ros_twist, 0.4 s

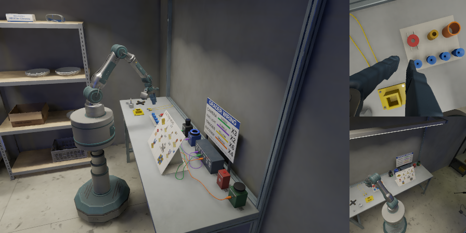R 508 314 135, 27 -1 -96, -26 -96 -6, 21. Base. Camera 615 -1714 957, 4 90 -43, 100 -3 3

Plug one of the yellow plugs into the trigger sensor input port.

twist: {linear: {x: -0.060, y: 0.129, z: -0.045}, angular: {x: -0.34, y: 0.13, z: 0.62}}
gripper: {position: 0.021}
cmd_vel: {linear: {x: 0.000, y: 0.000}, angular: {z: 0.000}}
